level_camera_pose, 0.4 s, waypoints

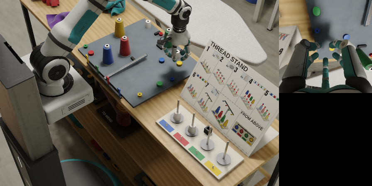R 166 1297 1417, 0 100 -1, 39 1 92, 44, tips 0 -30 147, 29 -9 146, 18 24 147, -17 24 147, -28 -9 146. Base. Camera 2259, 0 74 67, 100 0 0
R542824604500600499539501592044t500500500i500500500m500500500r500500500l500500500 B500500500

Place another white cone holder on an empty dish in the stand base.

R544834629500600500540500592044r499500500
